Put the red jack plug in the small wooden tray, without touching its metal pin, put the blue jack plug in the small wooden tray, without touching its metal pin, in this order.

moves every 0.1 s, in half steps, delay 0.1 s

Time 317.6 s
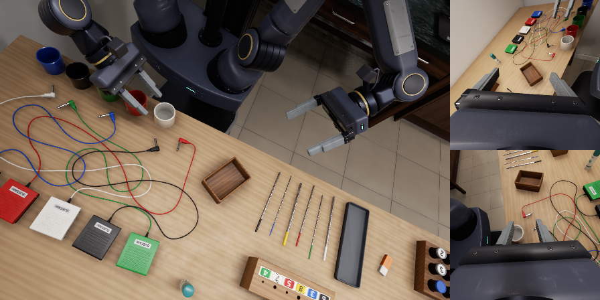C566 R489639328564571471453506412047e442559416 L568616309421552467488540591110e580553390

R579560476504478526500
R569564479504480522500
R551560486501484518500
R531552492501488514500
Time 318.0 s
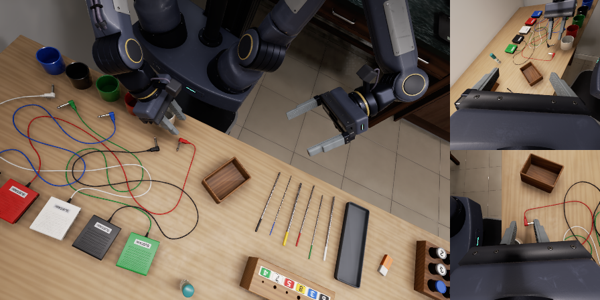C566 R506653323553583483467501406036e452562398 L569616309421552467488540591110e580553390

R516536497501492508500
R504520502
R500508504
hold
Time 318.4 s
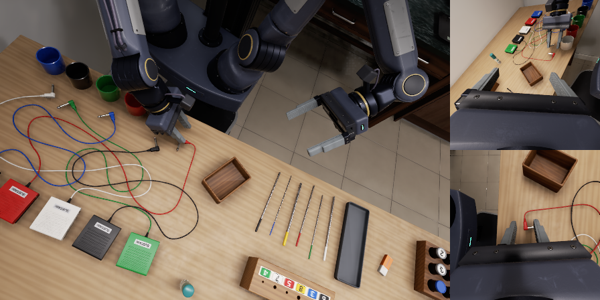C566 R509660322550585486472500404036e457565391 L569616309421552467488540591110e580553390

hold
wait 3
R498496504
hold
hold
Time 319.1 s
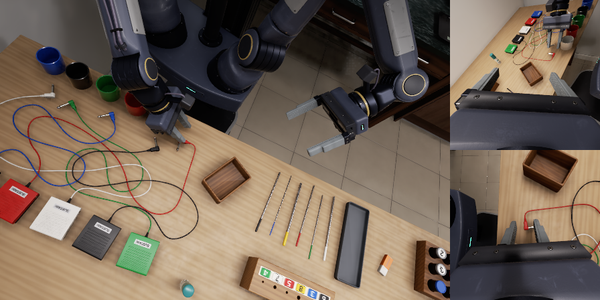C566 R509660322550585485472500404036e457565391 L569616309421551467489540591110e580553390

R500502502500500500497
R504516502500498500500
R508530501
R508536501500496500500
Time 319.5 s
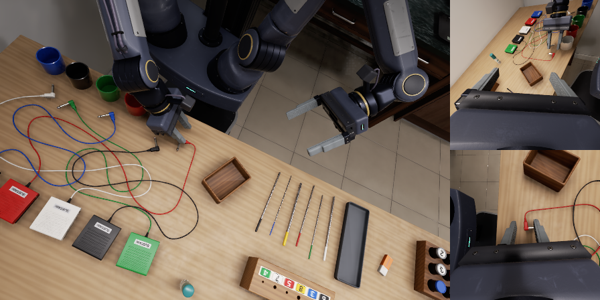C566 R509662322550585486472500404033e457566390 L569616309421551467489540591110e580553390

R508536501498494500494
R508532499
R506528502500500500497
R504522502500500500500
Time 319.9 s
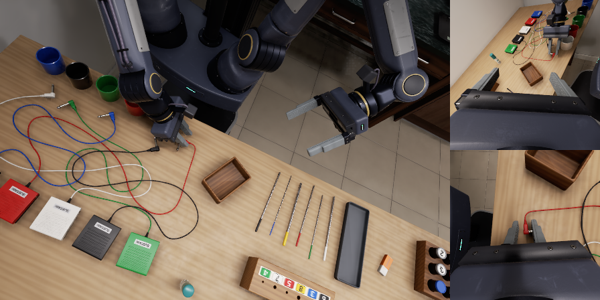C566 R511670322550585487475500403024e457569385 L569616309421552467489540591110e580553390

R504516502
hold
hold
R500498502500500500476
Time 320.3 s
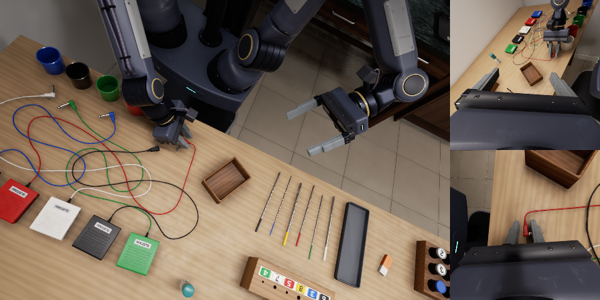C566 R512673321550585487475500403024e458571383 L569616309421551467489540591110e580553390

hold
hold
hold
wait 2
R502482502
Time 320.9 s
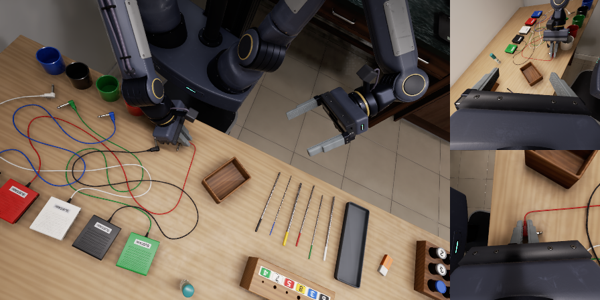C566 R512673321550586487475500403009e458571383 L569616309421551467489540591110e580553390

R506464498500502500500
R513450491500510500500
R521442484500520500500
R531440478500528500500
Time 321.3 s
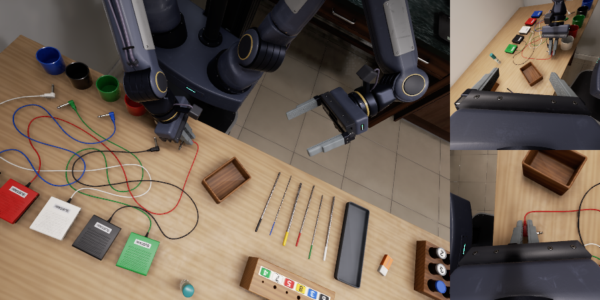C566 R514665320550586485470501405009e460568386 L569616309421552467489540591110e580553390

R538444473498532500500
R544458467498534500500
R548472465498534500500
R551486462500534500500
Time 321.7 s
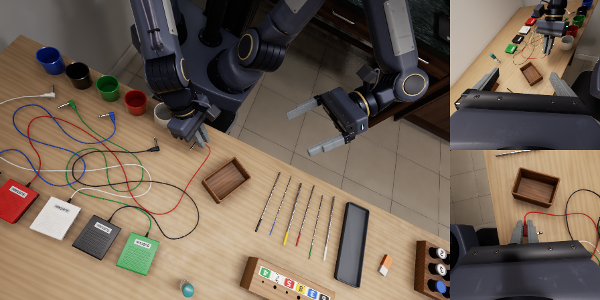C566 R523655313544586473448500414009e470564391 L569616309421551467489540591110e580553390

R553494462500534500500
R553500460498534500500
R553504460498534500500
R550510464498530500500
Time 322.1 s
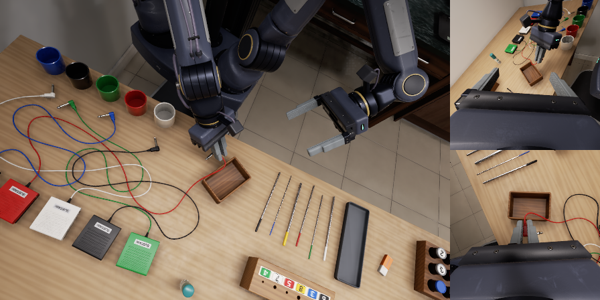C566 R535654304536586463428500430009e486565390 L569616309421552467488540591110e580553390

R546514467498526500500
R536514473498522500500
R529514482500516500500
R515514491
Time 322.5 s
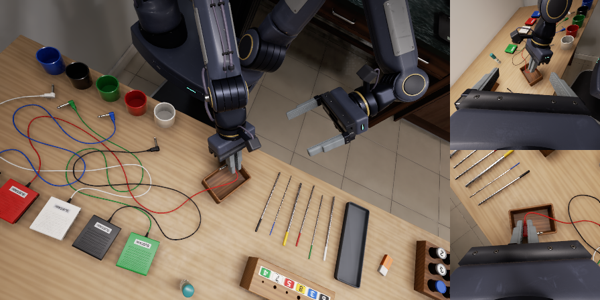C566 R544657297528586457417500445009e502571389 L569616309421552467488540591110e580553390

R502510498
R498504502498500498500
hold
R500498502500500500500
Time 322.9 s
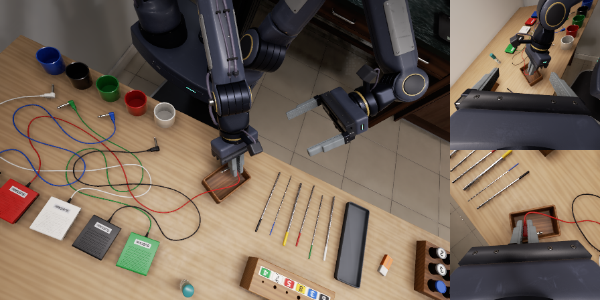C566 R545659296528585456416500446009e505573388 L569616309421551467489540591110e579553390

L500500502
hold
R498502502
R498514504
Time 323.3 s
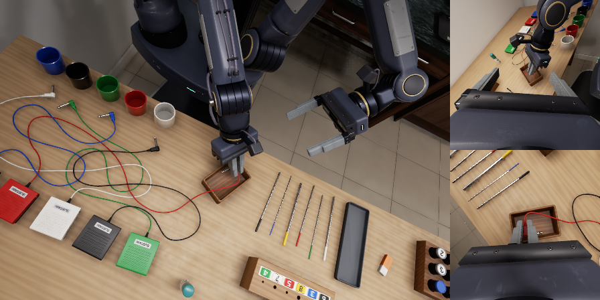C566 R545659296528585456416500446009e505573388 L569616309421551467489540591110e580553390

R498526504500498500500
R498532504
R498534502
R500528502
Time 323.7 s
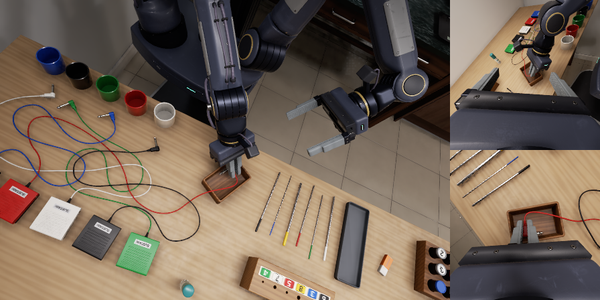C566 R545665297528586457416500446009e505575386 L569616309421551467489540591110e580553390

R500524502
R500520504
R500514502500500500510
R498508502500500500508
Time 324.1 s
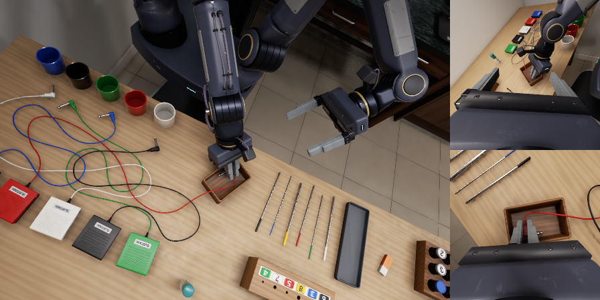C566 R545671297528586457416500446009e506577384 L569616309421551467489540591110e580553390

hold
hold
hold
hold
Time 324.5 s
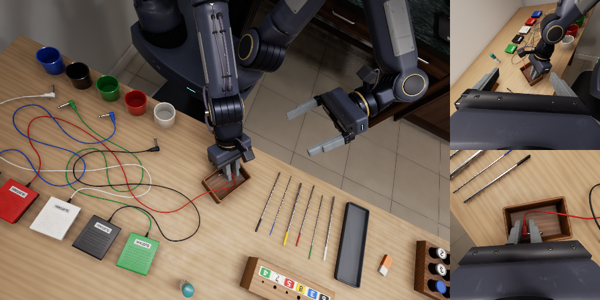C566 R545671297528586457416500446017e506577383 L569616309421551467489540591110e580553390

hold
hold
hold
hold
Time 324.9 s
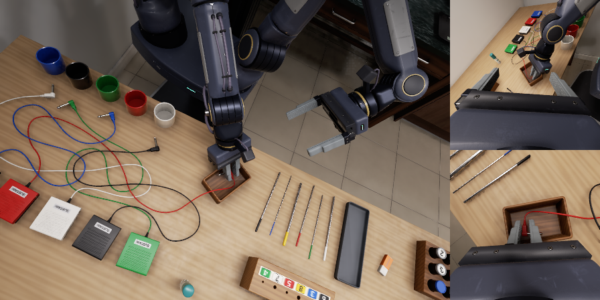C566 R545671297528586457416500446017e506577383 L569616309421551467489540591110e580553390

R500482502
R500462502
R498440502
R492428505500502500503
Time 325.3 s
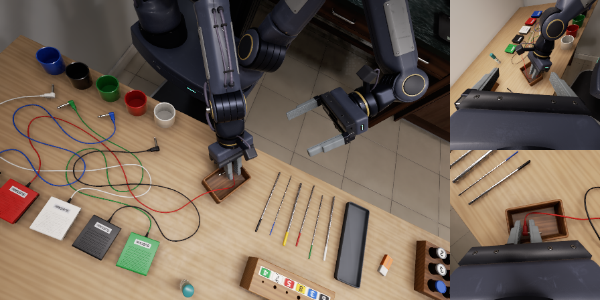C566 R545666297528586457416500446017e506576385 L569616309421551467489540591110e580553390

R471424516
R442436530500504500504
R421460540500504500500e443454538
R411482544500504500500e438458534
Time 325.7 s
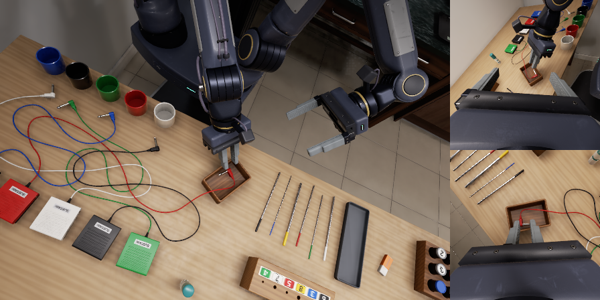C566 R537652301527585456415500447021e501568393 L569616309421551467489540591110e580553390

R405492545500504500500e438464534
R403494549502506502504e441468538
R403494549502506502500
R405494549502506500500
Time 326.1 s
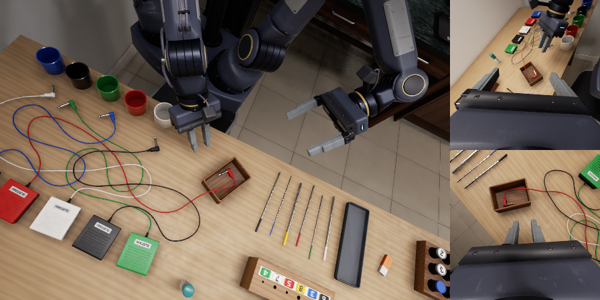C566 R516650311525586455413500451025e487560401 L569616309421551467489540591110e580554390

R405494547502506500500
R405494547500506502505
R403492547500504502500
R407494547502504500500
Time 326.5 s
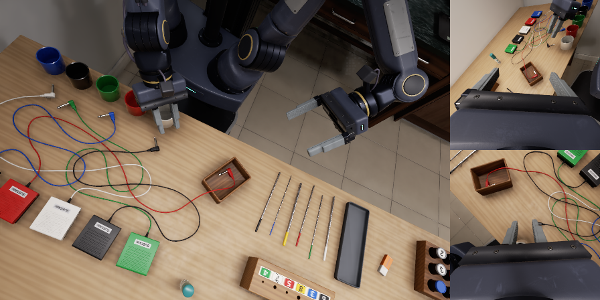C566 R496649321523586454411500454030e474555410 L569616309421551467489540591110e580554390

R405496547502506500500
R403496549502506502504
R403500547502506502500
R405508543
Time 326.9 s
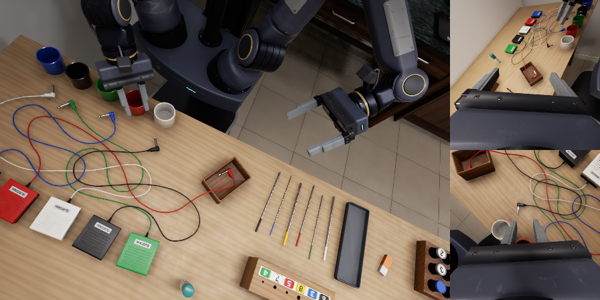C566 R475648330521586454409500458034e462553420 L569616309421551467489540591110e580554390

R414522536500504500500
R428534527500504500500
R457544511502504502500
R484544497502502502503
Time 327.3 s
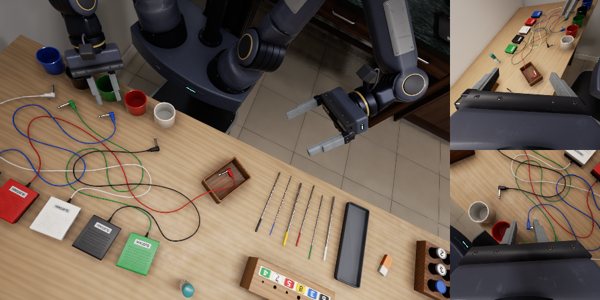C566 R458654337520586454408500461034e454553425 L569616309421551467489540591110e580554390

R498532496
R500516500
R500504502
hold
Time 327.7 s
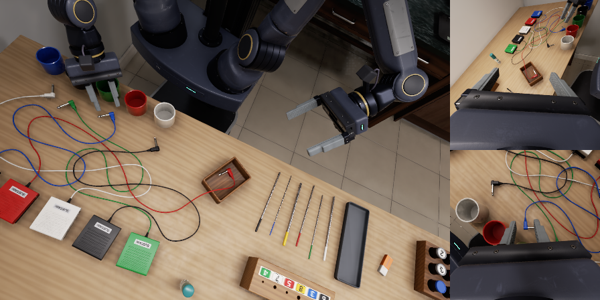C566 R457660336520587455408500461037e453555419 L569616309421551467489540591110e580554390

hold
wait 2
R502514498498502500496
R504530494498502500493
R503538492
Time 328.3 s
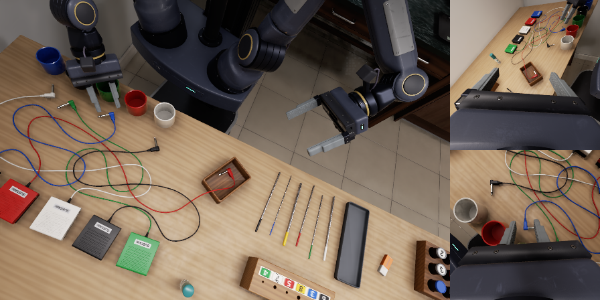C566 R457662336519587454408500462037e453555418 L569616309421551467489540591110e580554390

R503536492500502500490
R504532496
R504526498500500500497
R504520498
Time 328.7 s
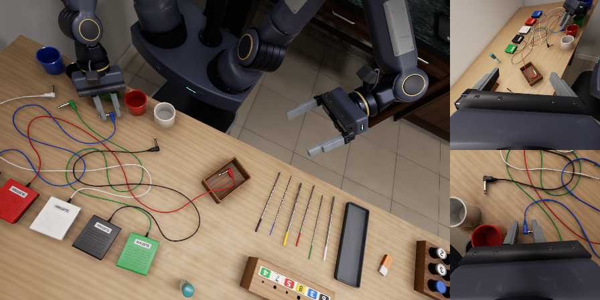C566 R458669334519587454407500462024e450558411 L569616309421552467489540591110e580554390

R502516498
hold
hold
hold
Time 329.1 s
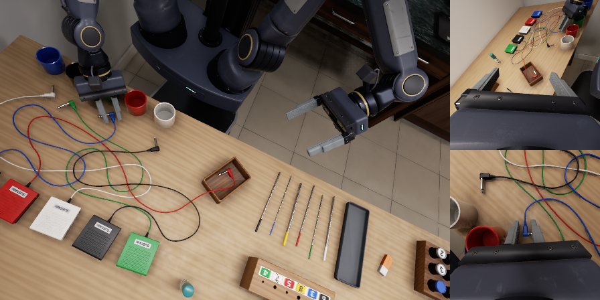C566 R459672333519587454407500462024e448559408 L569616309421552467489540591110e580554390

R500500500500500500476
hold
hold
hold
hold
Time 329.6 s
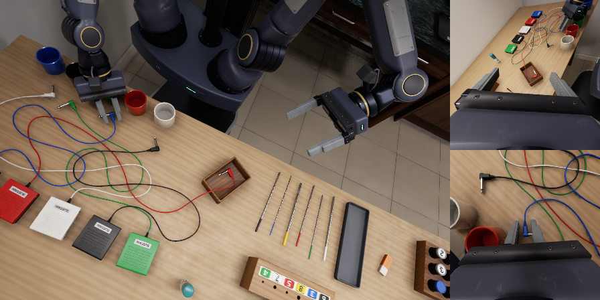C566 R459672333519587454407500462024e449559407 L569616309421552467489540591110e580554390

hold
hold
hold
hold
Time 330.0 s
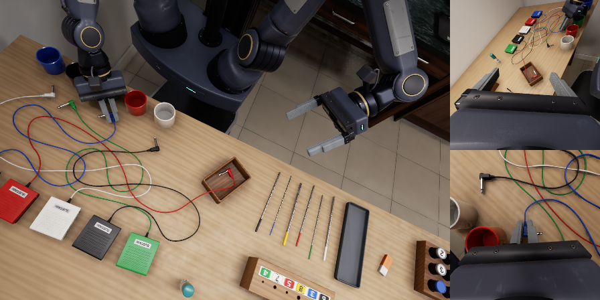C566 R459672333519587454407500462009e449559407 L569616309421552467489540591110e580554390

hold
R506480500
R512462495
R525448488498502500500
R537440479498504500500
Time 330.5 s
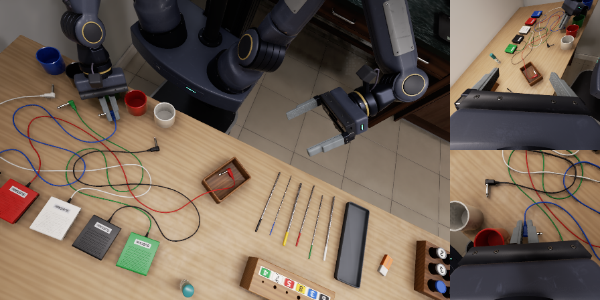C566 R460667332519587454407500462009e452558410 L569616309421552467489540591110e580554390

R550432470500506500500
R560430466500506500500 L500498502
R569438461498508500500
R575452457498508498500
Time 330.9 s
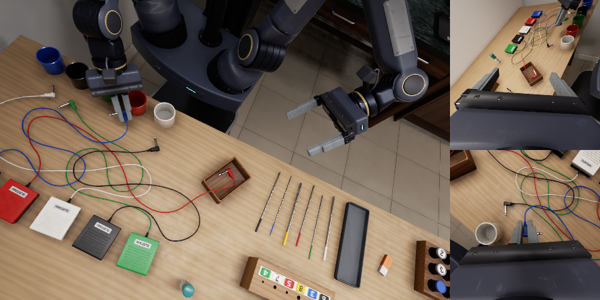C566 R472653325517587453406500466009e464554414 L569616309421552467488540591110e580554390

R581466452498508498500
R585476450498508500500
R587488450496510500500
R589494450496510498500
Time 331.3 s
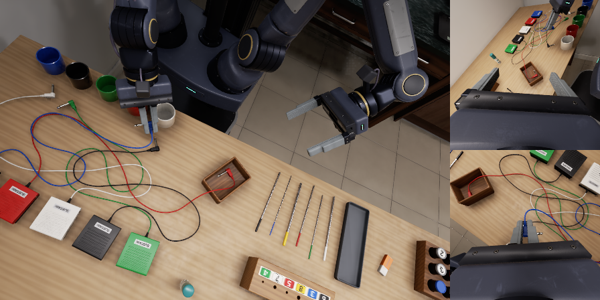C566 R490647314514586451404500473009e479555411 L569616309421552467488540591110e580554390

R585500450498508498500e592530469
R583502452498508500500e608542474
R587506450496508500500e609550476
R589510450496508498500e602560475
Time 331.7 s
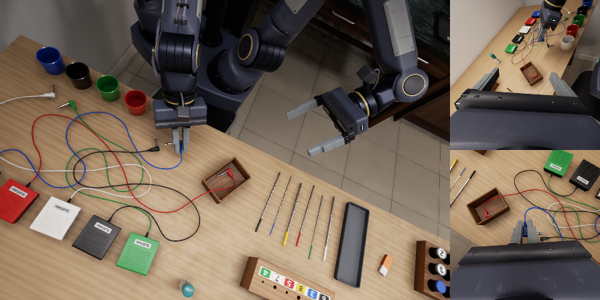C566 R509647303510585449402500479009e500561404 L569616309421552467488540591110e580554390

R583520452498508498500e596570473
R579528454498508500500e586576472
R573532457498506500500e574576475
R564532463498504498500e556568476
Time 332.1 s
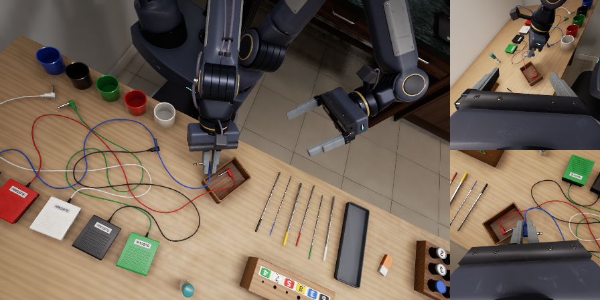C566 R527652293507585447401500485009e521576399 L569616309421552467488540591110e580554390

R548528475498504498500
R533522482
R517516491
R504510498
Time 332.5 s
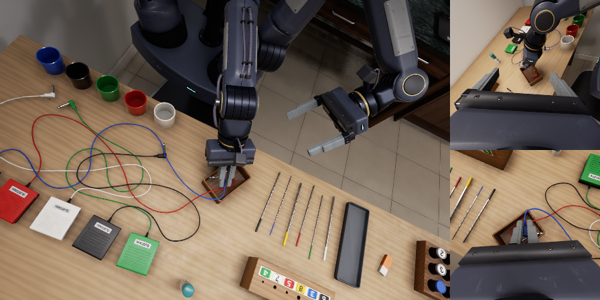C566 R536658287507584447401500488009e530588394 L569616309421551467488540591110e580553390

R498504502
hold
hold
hold
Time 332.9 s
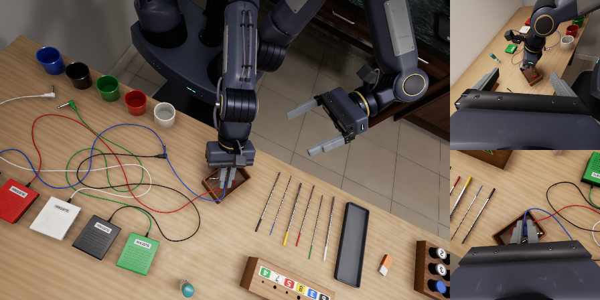C566 R536659287507584446401500488009e530589394 L569616309421551467489540591110e580553390

hold
hold
hold
hold
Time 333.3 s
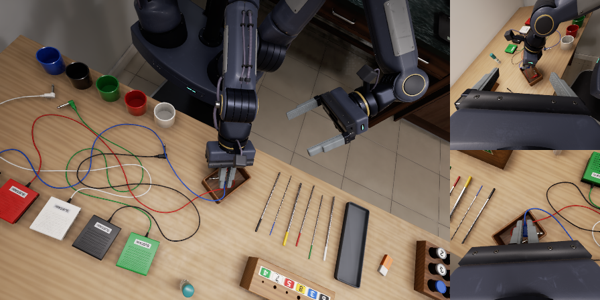C566 R536659287507584446401500488009e530588394 L569616309421551467489540591110e580553390

R500512502
R502526504500502500500
R500534504
R500534504
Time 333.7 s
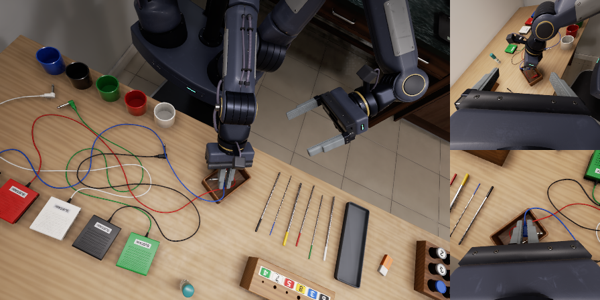C566 R537663287506584447401500488009e530590393 L569616309421551467489540591110e580553390

R498530502
R498526502
R498520502
R498516502500500500510
